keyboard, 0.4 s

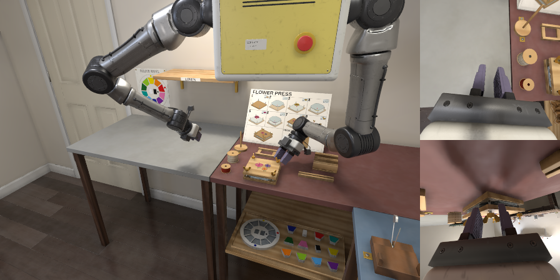R 293 580 997, -59 77 -26, 41 1 -91, 33. L -88 491 1084, 37 71 60, 85 0 -52, 20. Base. Camera 633, -2 43 90, 100 5 0

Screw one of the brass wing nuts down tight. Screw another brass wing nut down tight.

R> r1 q1 z15 L> d2 r1 s1 q1
